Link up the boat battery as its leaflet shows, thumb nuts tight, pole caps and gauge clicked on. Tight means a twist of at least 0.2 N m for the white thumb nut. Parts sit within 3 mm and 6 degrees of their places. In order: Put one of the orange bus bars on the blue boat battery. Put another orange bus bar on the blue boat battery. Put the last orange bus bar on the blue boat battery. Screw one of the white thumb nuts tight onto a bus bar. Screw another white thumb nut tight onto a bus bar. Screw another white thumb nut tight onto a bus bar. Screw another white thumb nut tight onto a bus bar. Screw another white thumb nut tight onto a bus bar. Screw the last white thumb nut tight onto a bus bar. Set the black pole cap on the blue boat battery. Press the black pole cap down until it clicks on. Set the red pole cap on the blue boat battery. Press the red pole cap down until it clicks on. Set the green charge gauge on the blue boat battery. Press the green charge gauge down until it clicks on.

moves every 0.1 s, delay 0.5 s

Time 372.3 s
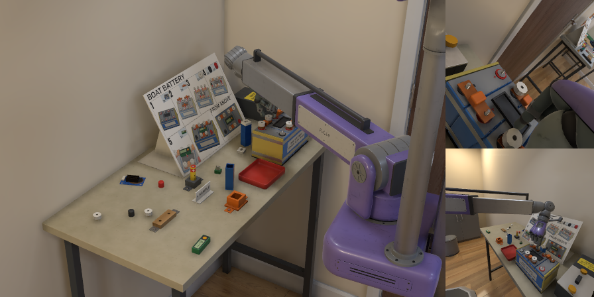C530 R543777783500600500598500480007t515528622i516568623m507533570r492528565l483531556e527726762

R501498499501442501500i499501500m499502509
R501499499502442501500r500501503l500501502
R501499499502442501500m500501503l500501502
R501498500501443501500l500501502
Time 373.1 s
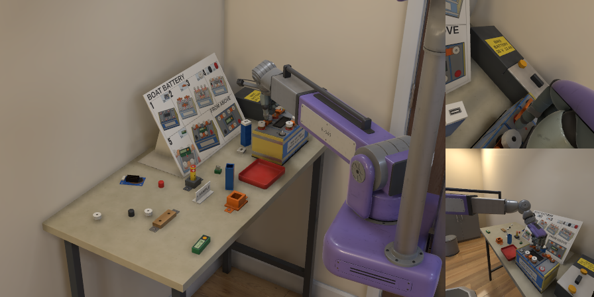C530 R543777783501600500513500599012t515526622i515570623m506536586r491531577l482532568e553726732

R500499500499442501500
R500499500499443501500
R500499500499442501500
R501499500499442501500
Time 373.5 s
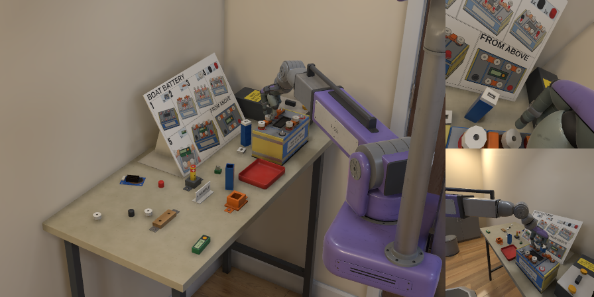C530 R543777783501600501436500577012t515526622i515570623m506536586r491531578l482532570e570726739

R500499500499442500500t500501500i500496499
R500500500499443499500t500505500i501493499
R500501500499446499500i501495499
R500501500498463500500t500504500i500504500
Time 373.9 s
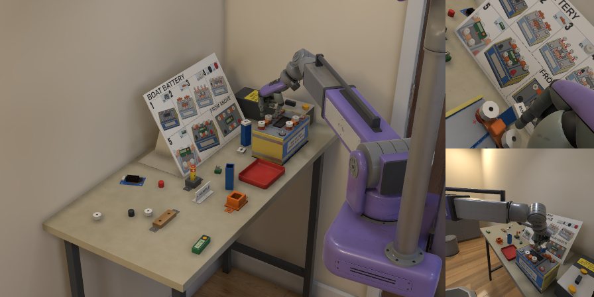C530 R543777782500600501400500502012t515526622i515570623m506536586r491531578l482532570e576726760

R500500499498481500500t500499500i500503500
R500499499499492499500t500505499i500498500m500500499r500500498
R500499499500500499500t501510497i501491499m500498496r500499496l501499497
R500499499500523500500t501513496i501488498l502499496
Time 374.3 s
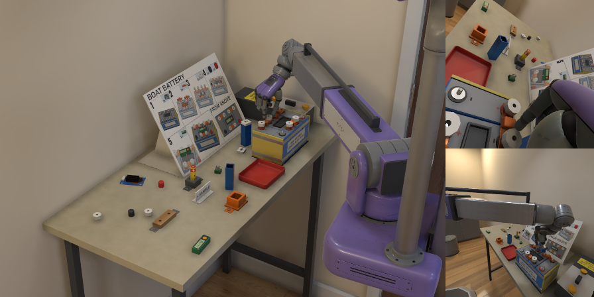C530 R543777783500600502432501427007t515529622i515566622m506536586r491531578l482532570e566726780

R500499499500546501500m500498496r500499496
R501499499500556501500t501513496i501489498m500498496r500499496l502500496
R500499499500558501500m500498496r500499496l501499496
R500499499501560501500t502512496m500499496r500499496l501499496
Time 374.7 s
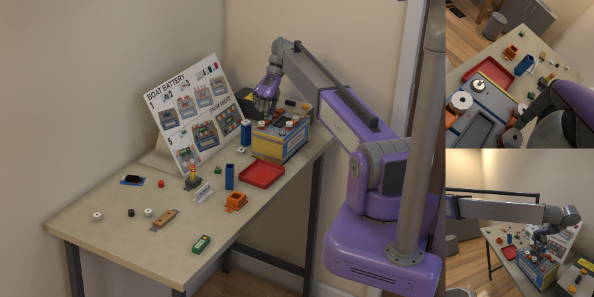C530 R543777783500600500445500417006t515531622i515566623m506536585r491531577l482532569e562727783

R500499499501559501500m501499496r500499496l501499496
R499499499501559501500m501499496r500499496
R499499500501559500500m500499496r500499496l500500498
R500498500502557500500t502513496m500499496r500499496
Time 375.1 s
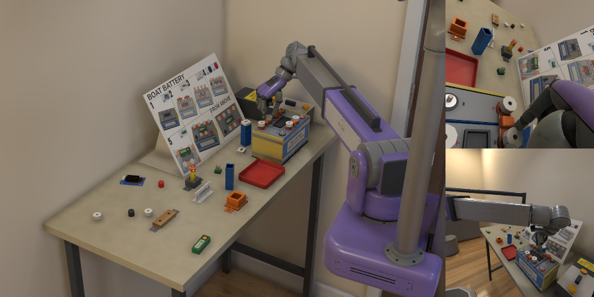C530 R543778783500600499402500478003t515531622i515565623m506533580r492530573l484531564e575727768

R500498500502557500500
R499499500502557500500m500500497r500500497l500501499
R499499500501556499500
R500498500501558499500
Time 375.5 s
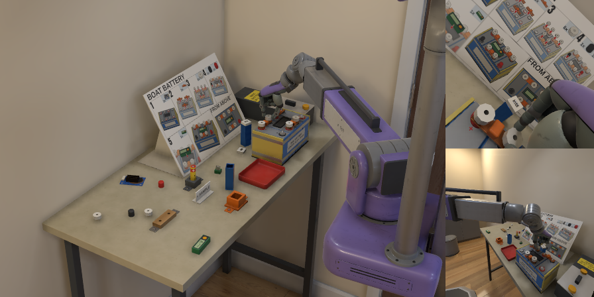C530 R543778783500600499422500562003t515531622i515565623m507532576r492528569l484530559e574727744

R500499500501559499500t505513496m500501498r500500497l501501499
R499499500501559499500t509513496i501490498
R498499500500559499500t513516495i501488497r500501498
R496498500500560499500t516515496r500501498
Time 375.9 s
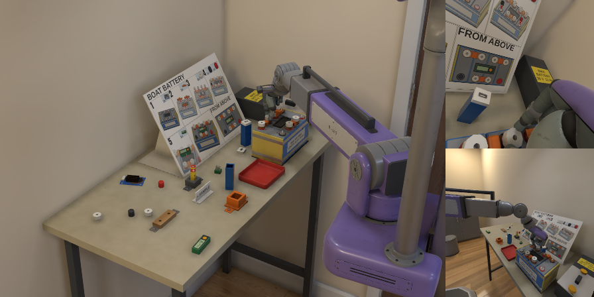C530 R543778783499600500494500600003t513531622i515565623m507532572r492528566l483530558e559727732

R496499501500559499500t510512497i502489497
R497500503500559500500
R498500504499558500500t507510497i502489497
R499498504499539500500t504504499i501495499r500500499
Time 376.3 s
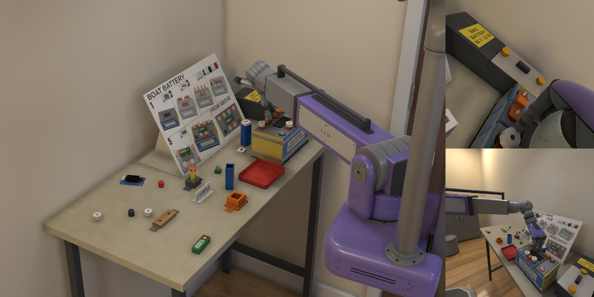C530 R544778782500600500573500568000t506535620i516562622m507533570r492528564l483531556e539727739

R500497504499515499500t502499500i499500500r500500501
Rt502498500r500500501
R501498503500500500500i500499500r500500499
Rt502499501i501500500r500500499
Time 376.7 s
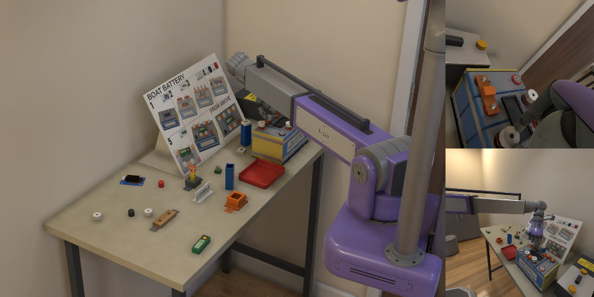C530 R543778781499600501599501487000t507536620i516564622m507533570r492529564l483531556e528727759

Rt502498500i500501500
Rt503497500i500502500
R500499499500487500500
R500498499500464500500
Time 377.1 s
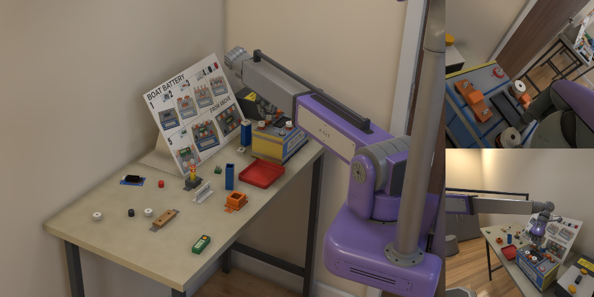C530 R543777782500600500597500474001t506534620i515566623m507533570r493529565l484531556e527727764

R500497499500449499500
R501498498501443499500t502498501i500501500m500500504r499500503l500499504
R501499498501442500500t504496501m500501505r499501506l499500505
R501498499501442500500t504496501i500501500m499502511l499500509
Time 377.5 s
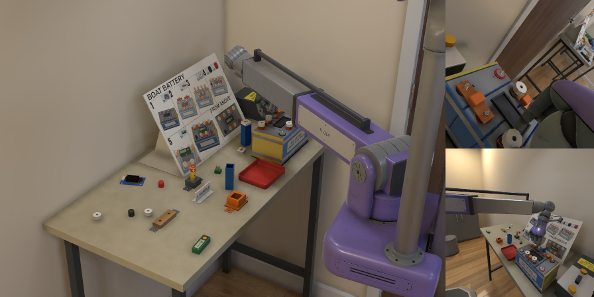C530 R543777783500600500598500482005t508531620i515568623m507533570r493529565l484531556e527727762

R501498499501443500500t504497501m500501506l500500506
R501499499501443501500m500501504r500501503l500500506
R501499500501443501500m500501503r500501503l500500505
R501498500502444501500r500501503
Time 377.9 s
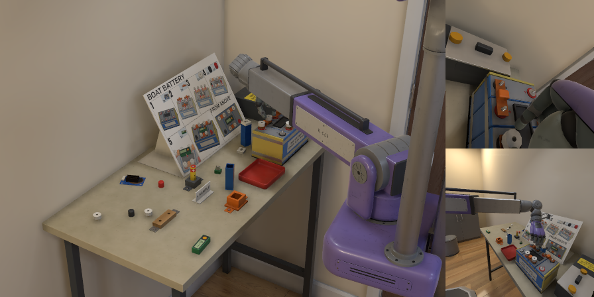C530 R543777783501600500581500559007t511529621i515569623m507533573r492529568l483531559e535726742

R501498500501444501500m500501503r500501503
R501499500500444501500m500501503r499501503l500501502
R500499500500444501500m500501503
R501499500500443501500m499501503l500501502
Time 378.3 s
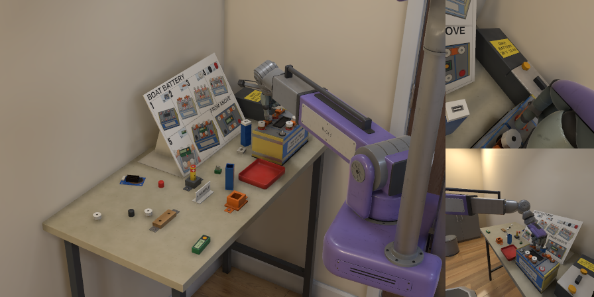C530 R543777783501600500509500600011t515526622i515569623m507534580r492530574l482531566e554726732

R501499500499443502500l500501502
R500499500499441501500m500501502
R500499500499442501500
R500499500499442501500m500500501
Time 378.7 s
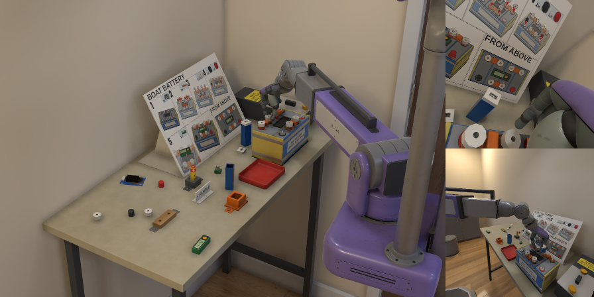C530 R543777783501600501432500573012t515526622i515569623m507536584r491531577l482531569e571726740

R500500500499442500500t500503500
R500501499499441499500t500505500i499498500
R500501499498450499500t500505500
R500500499498469499500t500505500i500497500
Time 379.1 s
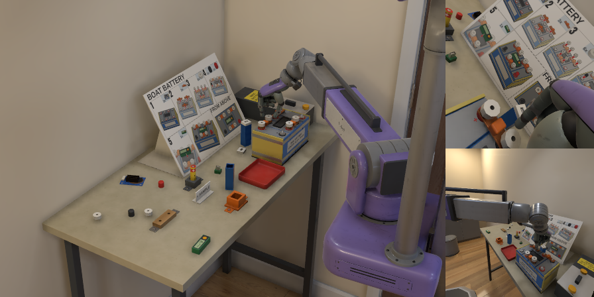C530 R543777783500600501400500496013t515526622i515569623m506537586r491532578l481532570e576726762

R500499499499486500500t500499500i501496500
R500499499499494500500t500499500i501495500
R500499499499506500500t500504499i500497500
R500499500500530500500t501511497i501493499m500499498r501499497l501500498
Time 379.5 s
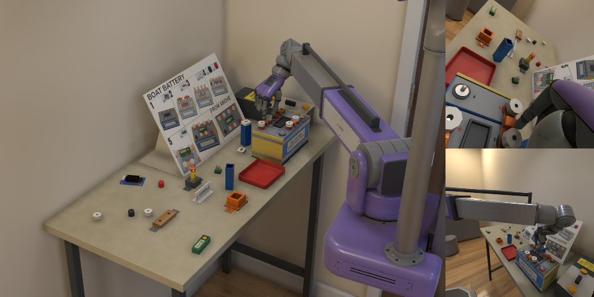C530 R543777783500600501435501424008t515529622i515568623m506536587r491532578l481532570e565727781

R501499500500550500500t501513496i501492498m500498496r501499496l502499496
R501499499500558500500t501512496i501490498m500498496
R500499498500559501500t502513496i501488498m500498496r500499496l502500496
R500499498501560501500t503514495i502487497m501498496r500499496l502500496
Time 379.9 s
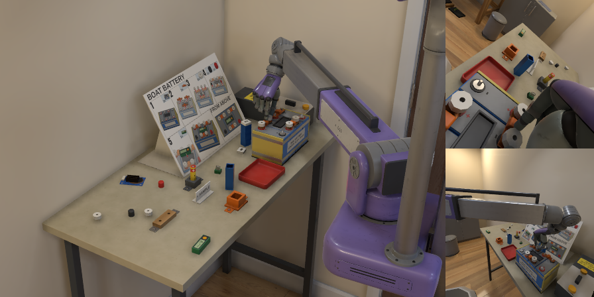C530 R543778783500600500442500419008t515528622i516565623m506536587r491532578l481532570e563727783

R500498499501559501500m501499496r500499496
R499498499501558501500m500499496r500499496l501499496
R499498499502558500500m500499496r500499496l500499496
R499498499502559500500i501489498m500499496r500499496
